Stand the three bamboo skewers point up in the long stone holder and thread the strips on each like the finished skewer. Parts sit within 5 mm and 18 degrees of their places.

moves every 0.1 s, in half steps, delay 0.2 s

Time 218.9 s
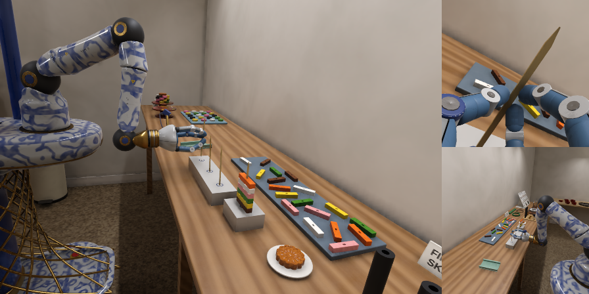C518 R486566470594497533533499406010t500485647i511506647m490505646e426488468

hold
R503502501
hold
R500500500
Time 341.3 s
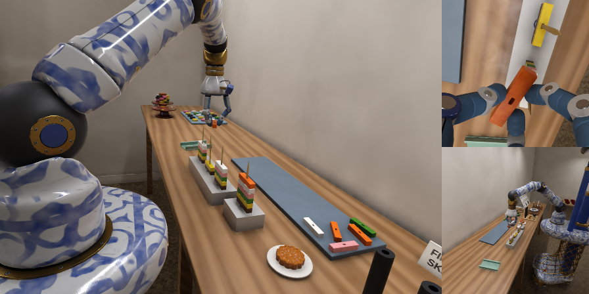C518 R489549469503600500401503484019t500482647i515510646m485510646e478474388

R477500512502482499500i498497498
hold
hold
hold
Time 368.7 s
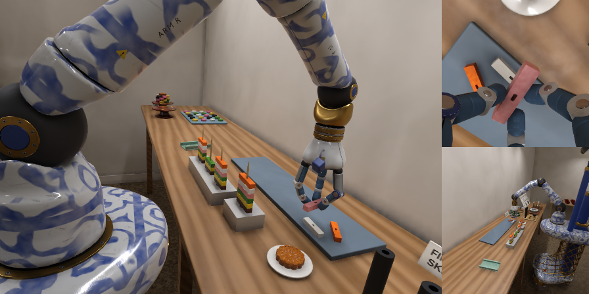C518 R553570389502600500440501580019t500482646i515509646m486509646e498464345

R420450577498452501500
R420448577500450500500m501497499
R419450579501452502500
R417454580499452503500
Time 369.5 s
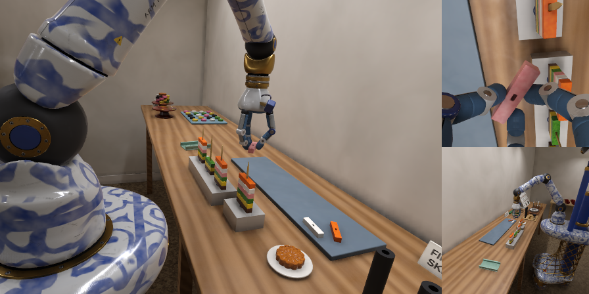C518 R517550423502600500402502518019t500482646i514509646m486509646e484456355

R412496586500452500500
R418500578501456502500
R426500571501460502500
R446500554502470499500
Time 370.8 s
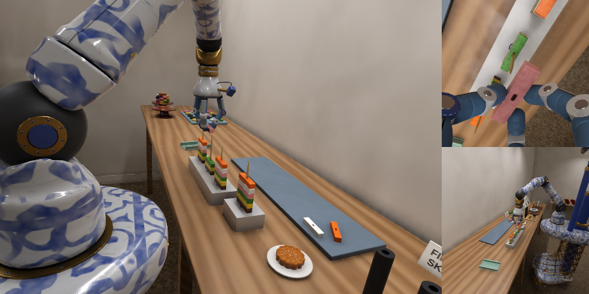C518 R489549450502600501406503467018t500482646i514509646m486509646e482462371

R509510495
R501512497497500499500
R500512500
R500514500500500500500
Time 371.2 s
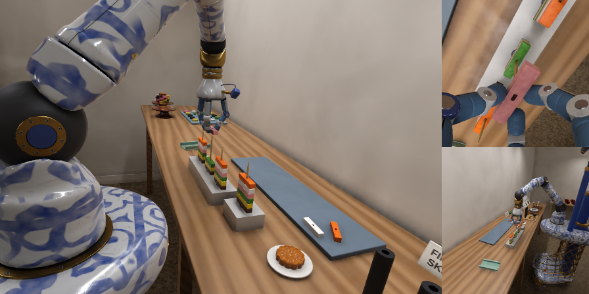C518 R492551449502600501405503467018t500482646i514509646m486509646e483463371

R499518498
R500532500
R498550501
R499566498
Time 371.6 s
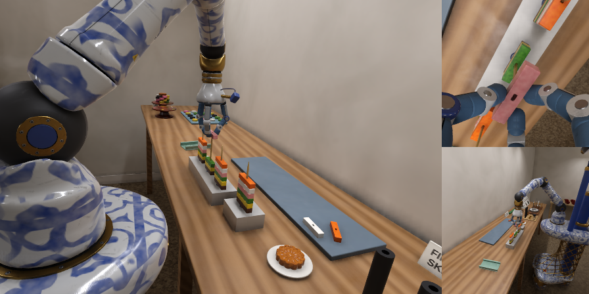C518 R492555449503600500405503467018t500482646i514509646m486509646e484464372

R499572496
R499558498
R500540500
R499520498
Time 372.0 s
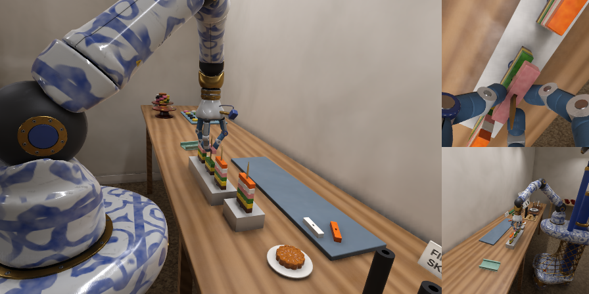C518 R492569448503600500405502467018t500482646i514509646m486509646e486469376

Rt500503499i499496499m501496499
R500498500
hold
Rt500503499i499498499m501498499
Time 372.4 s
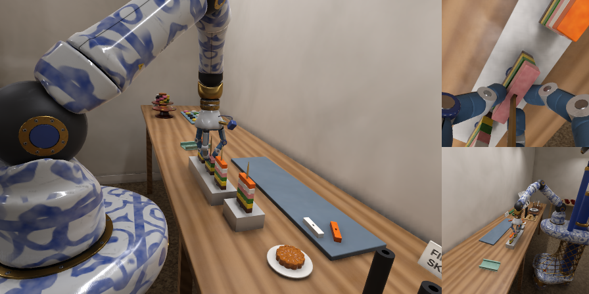C518 R492573448503600500405503468018t500481647i514509646m486509646e487470377

R499500498t500501500i500499500m500499500
R499502498t500499500i500501500m500501500
R500502500i501501500m499501500
Rt500498499i502501500m498501500
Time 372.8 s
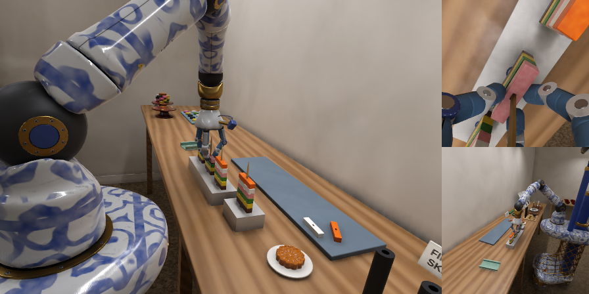C518 R492573448503600500405503467019t500480647i514509646m486509646e487470377

R500496500i503501500m497501500
R500490500t500495500i506503500m494503500
R500474500500502500500t500496500
R500454500500508500500i504502500m496502500
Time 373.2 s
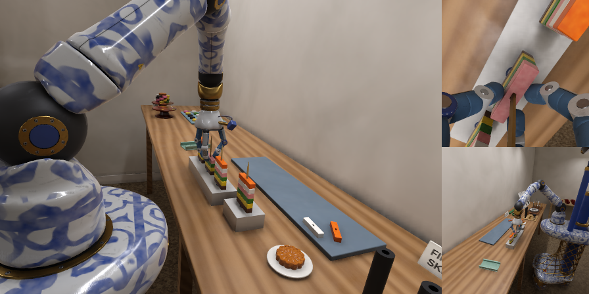C518 R492572448503600500405503468025t500478647i517510646m483510646e487470377

R500426500500534500500
R503404497500564500500
R516410484501584502500i501500500
R534428468501592502500
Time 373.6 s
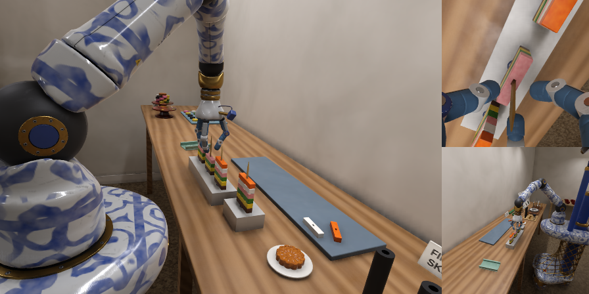C518 R492560448503600500401503485033t500475647i521512646m479512646e482464373

R558462447500594500500
R578488430500594500500
R586510421501594502500
R588520421500594500500
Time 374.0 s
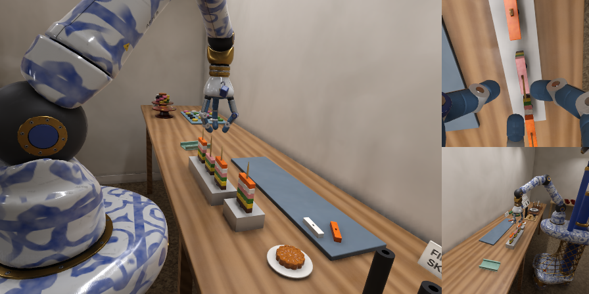C518 R501548440502600499414502551033t500475647i522512646m479512646e479457365

R584532424500594500500
R581542425500594500500
R583548426499594498500
R583552426499594498500
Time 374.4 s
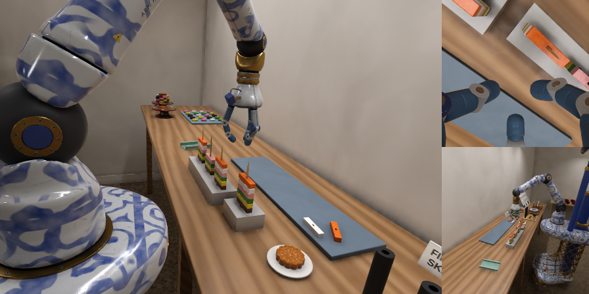C518 R520553423500600499468501595033t500475647i522512646m479512646e482456360

R581552425499594498500
R579552426499592498500
R581552427501594497500
R579552428501594497500
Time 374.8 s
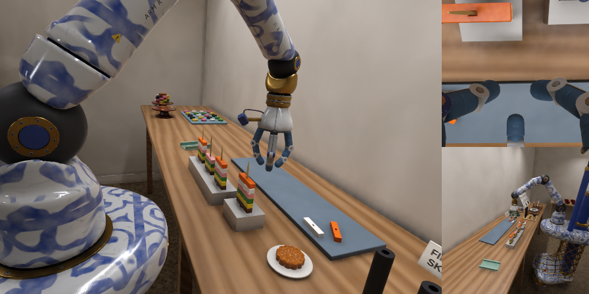C518 R538564407499600499538501592033t500475647i522512646m479512646e489461359

R576548431501588497500
R568542438499578498500
R550532454499560498500
R532520470499540498500
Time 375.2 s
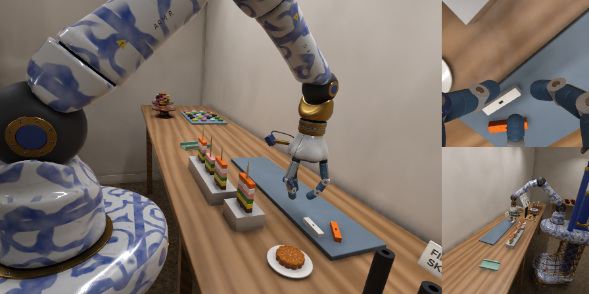C518 R557577390499600500591501542033t500475647i522512646m479512646e498468358

R516510486501518497500
hold
R500500500500500500500
hold
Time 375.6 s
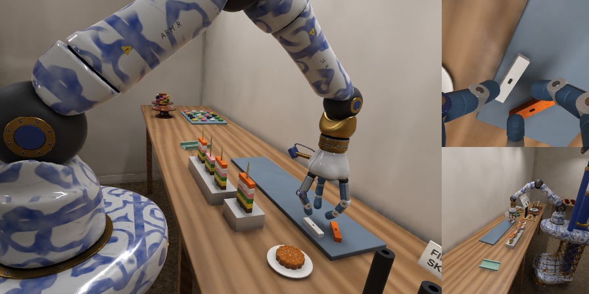C518 R562580386500600500597500524033t500475647i522512646m479512646e500471358

hold
R498512501
R498524501500498500500
R500534500
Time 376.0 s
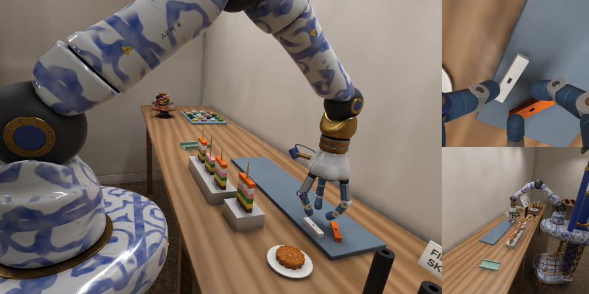C518 R562580386500600500597500524033t500475647i522512646m479512646e500471359

R499536498
R499532498
R500524500
hold
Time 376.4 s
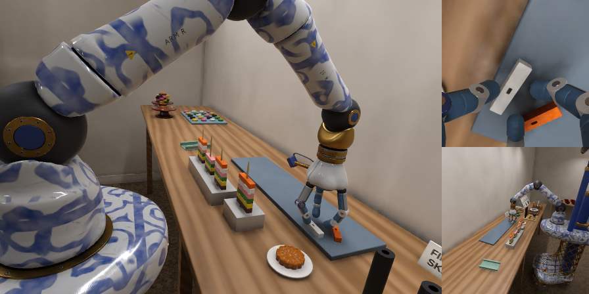C518 R561587386500600500597500525033t500475647i522512646m479512646e503475359

hold
hold
R500500500
Rt500503500i498499500m502499500
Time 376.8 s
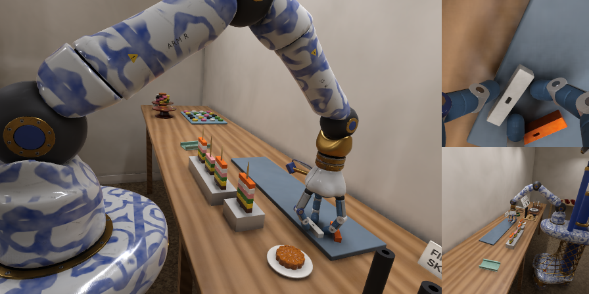C518 R562590386500600500597500525033t500475647i522512646m479512646e503475360

Rt500505500i496498500m503498500
Rt500505500m503498500
Rt500505500i496498500m504498500
Rt500504500i496498500m504498500
Rt500502499i497498499m502498499
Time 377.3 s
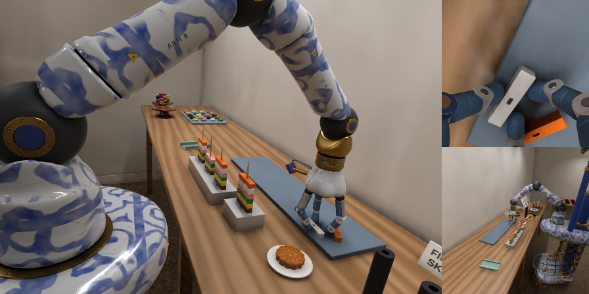C518 R562590386500600500597500525025t500480647i518510646m482511646e504476360

R498496501t500503498i496498498m503498498
R498478501t500504498i496497498m504497498
R493458504m503498499
R473442526500498500500
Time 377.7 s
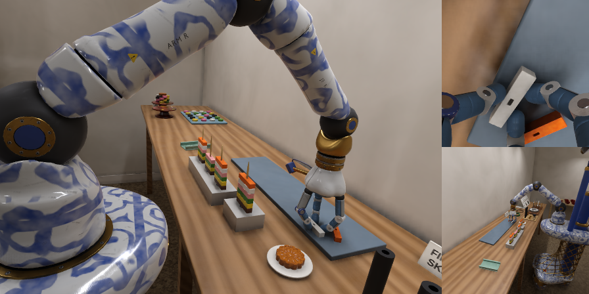C518 R561588386500600500597500525020t500482646i515509646m484509645e503474360

R449434550
R433432566498498501500m502498499
R425434573499496503500
R422436576
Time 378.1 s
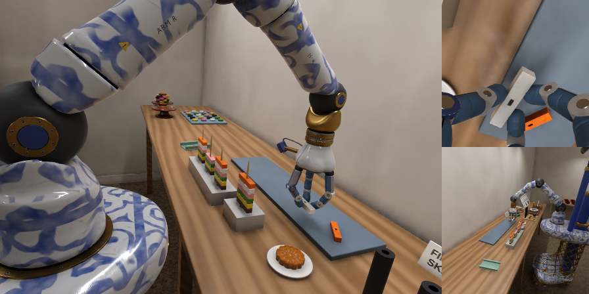C518 R552574395500600500597500526018t500482646i514509646m485509646e493465362

R422436576501498502500
R424436576501496502500
R423438578
R419444581499498503500
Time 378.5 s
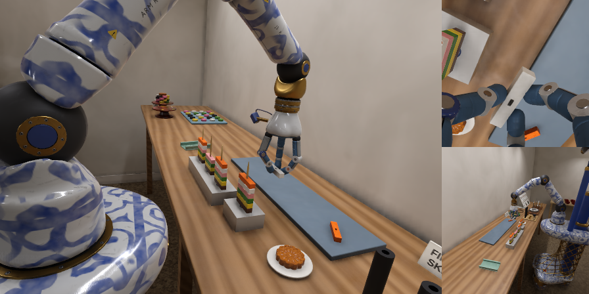C518 R535560412499600500596501529018t500482646i514509646m485509645e481458365

R418452582499496503500
R414466585
R414480585501498502500
R418492582501496502500
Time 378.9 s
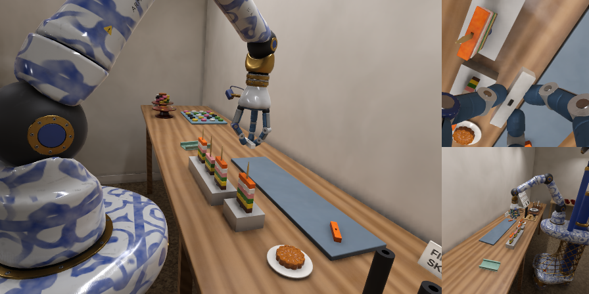C518 R514549432499600499595502531018t500482646i514509646m485509645e472456370

R424500576
R444502554
R463500535
R483498518
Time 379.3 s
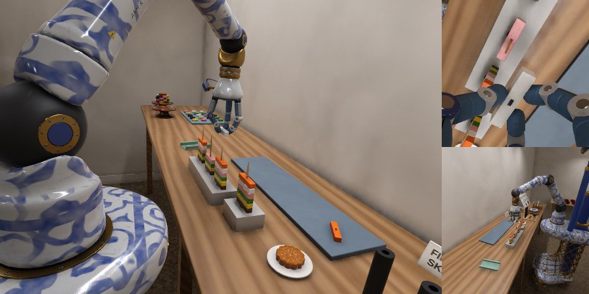C518 R500549445498600499595502532018t500482646i514509646m485509645e468459377

hold
hold
hold
R499500498500498500500
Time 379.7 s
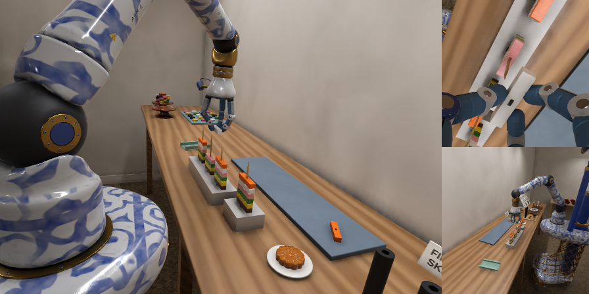C518 R498549448498600499595502532018t500482646i514509646m485509645e467459378

R497500499
R490502501500500500500
R482504502498502501500
R484508501
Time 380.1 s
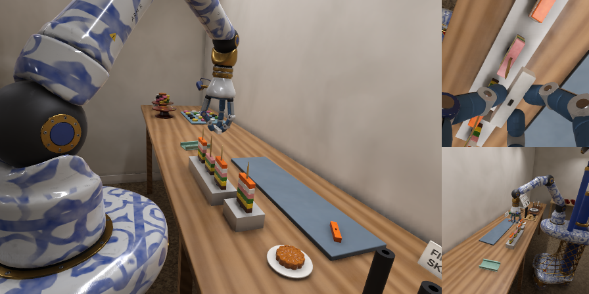C518 R497549448498600499594502533018t500482646i514509646m485509645e467459378

R490510501
R496512501
R500514500
R502520499
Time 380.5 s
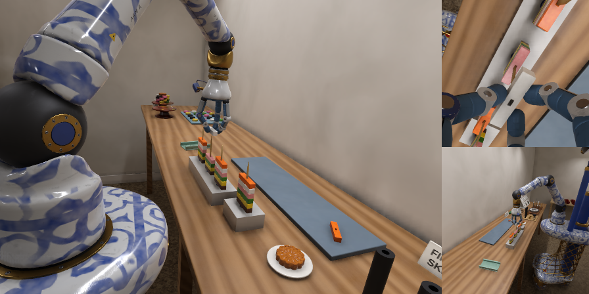C518 R495552448497600498595503532018t500482646i514509646m485509645e466459379

R502528499
R500550500
R502568499
R502566499
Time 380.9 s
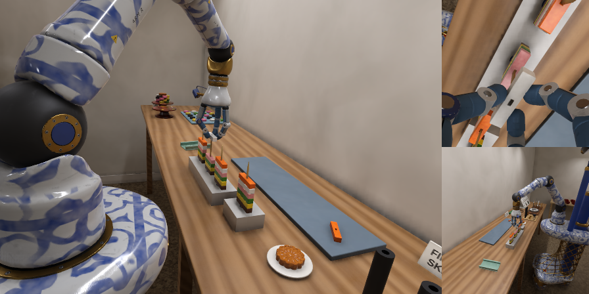C518 R495559448497600498595503532018t500482646i514509646m485509645e467461381

R502548499
R500524500
R499508498
hold
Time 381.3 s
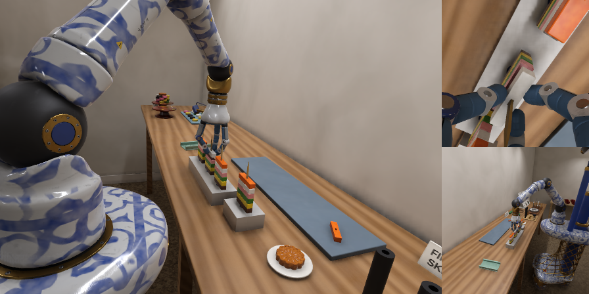C518 R495569448497600498595503532018t500482646i514509646m485509645e469465384

hold
R500500500i499499499m501498499
Rt500501500i499500500m500499500
R500502500t500499500i501500500m499500500
Rt500499500i501500500m499501500
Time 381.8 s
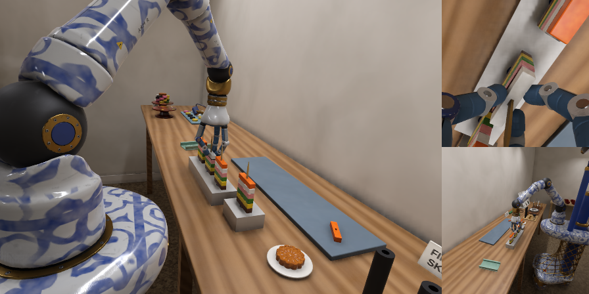C518 R495570448497600498595503532018t500482646i514509645m485509645e469465384

R500498500t500498500i502501500m498501500
R500490500t500497500i503501500m497502500
R500474500t500496500i504502500m496502500
R500456500500502500500i504502500
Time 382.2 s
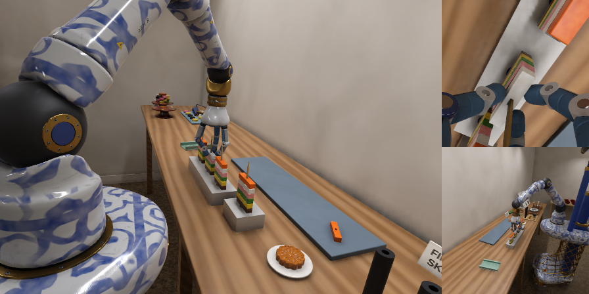C518 R495569448497600498595503532023t500480646i516510646m484510646e469465384

R501428497500506500500t500497500i504502501m497501501
R508406493500510500500
R534420470500516500500m498501501
R564448445500520500500
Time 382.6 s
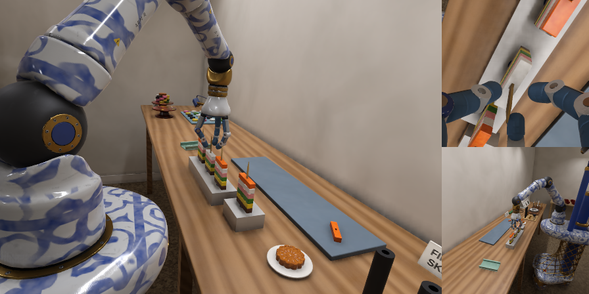C518 R496555447498600499596503528031t500476646i520512646m480512646e467460379

R586478428500518500500i501500500
R592500421499516498500
R592516421499516498500
R593526423499516498500
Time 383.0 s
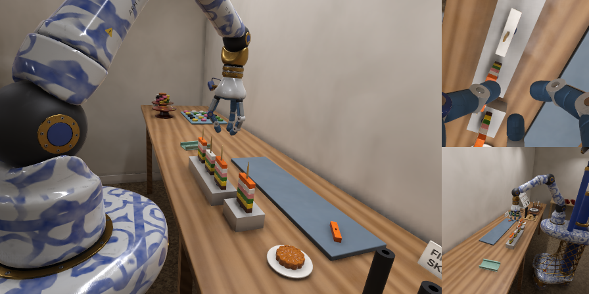C518 R510548436498600500599502517033t500475646i521512646m479512647e470456371

R591538424500516500500
R589544424500516500500
R587548425499516498500
R587550427499516498500
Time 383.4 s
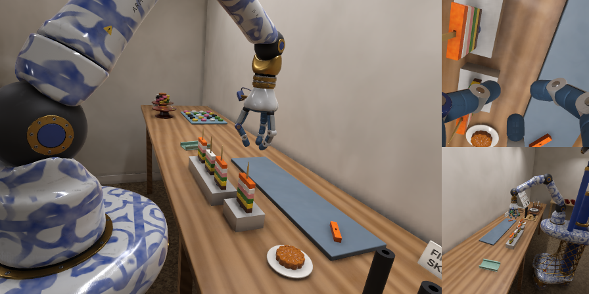C518 R532556417498600500600502503033t500475646i521512646m479512647e479458367

R587550427499516498500
R587548427499516498500
R586548428499516498500
R586548428499516498500
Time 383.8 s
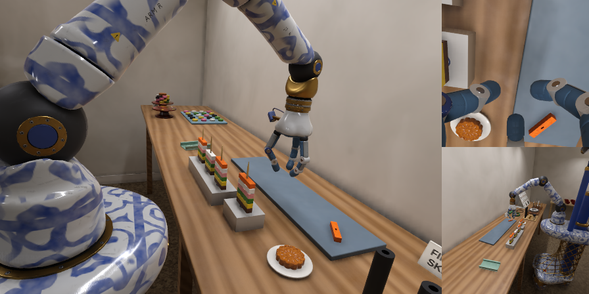C518 R549566403498600500600502492033t500475646i522512646m479512647e491465365

R581546431501516497500
R572540438501514497500
R555530455499510498500
R535520472499506498500
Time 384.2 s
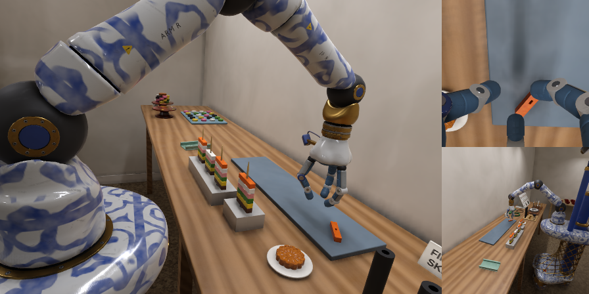C518 R569577386499600500598501479033t500475646i522512646m479512647e503475361

R516510486
hold
hold
hold
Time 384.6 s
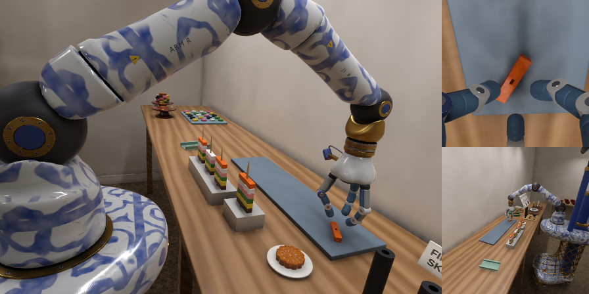C518 R574580382499600500597501477033t500475646i522512646m479512647e506479360

hold
R500512500
R500524500
R500534500
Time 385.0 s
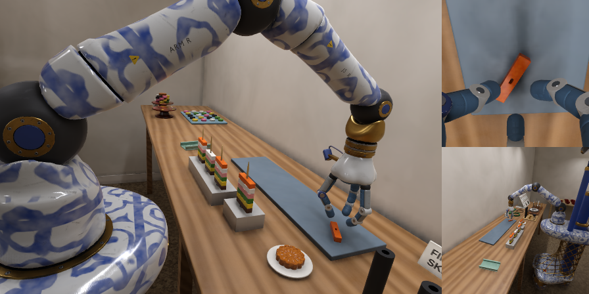C518 R574580382500600500597500477033t500475646i522512646m479512647e506479360

R500536500
R500530500
R500524500
R500512500
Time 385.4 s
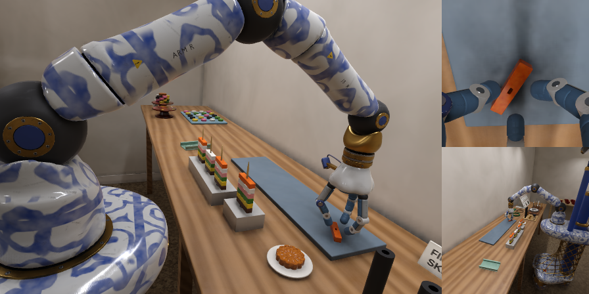C518 R574587382499600500597501477033t500475646i522512646m479512647e508483361

R500504500
hold
hold
Rt500504500i496498500m504497500
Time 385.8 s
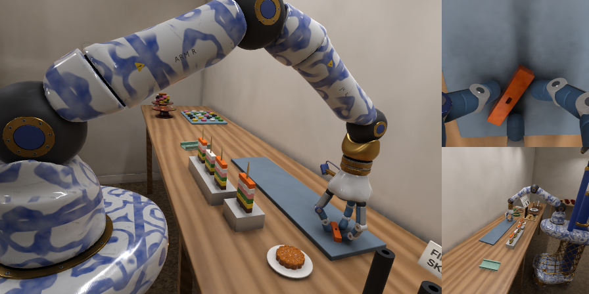C518 R574590383500600500597500477033t500475646i522512646m479512647e509483361

hold
Rt500504500i496498500m504497500
Rt500504500i496498500m504498500
Rt500502500i497498499m503498499
Rt500503499i496498498m504498498
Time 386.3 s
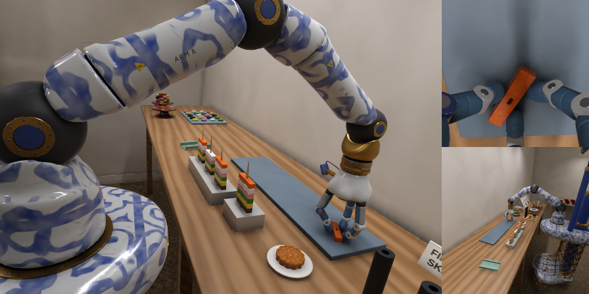C518 R574590382500600500597500477024t500480646i517510647m483510647e509483361

R500488500t500504499i496497498m505497498
R498468501m504498499
R484450514500496500500m502498499
R459440535500490500500
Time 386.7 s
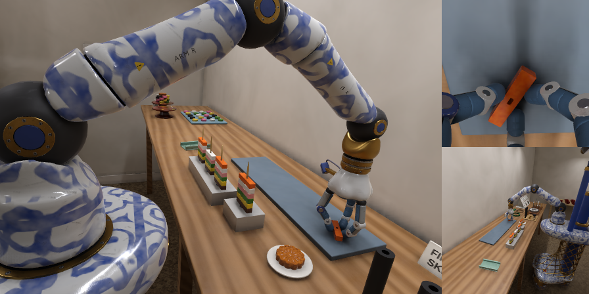C518 R574587383500600500597500477019t500481647i515509645m486509646e508482360

R436438555500486500500m502497498
R423440567500484500500
R418442571499482503500
R416442572499480503500
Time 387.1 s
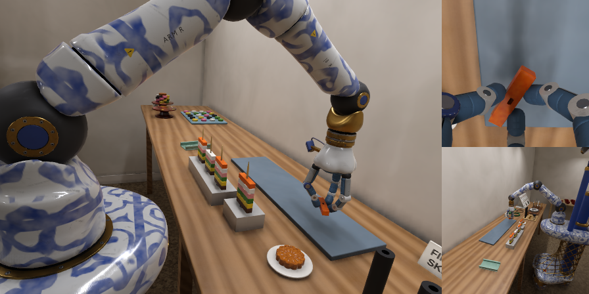C518 R559572395500600500599500488019t500481647i515509646m486509645e497470363

R416444572501482502500
R416444572501482502500
R418444571499482503500
R416444572499480503500
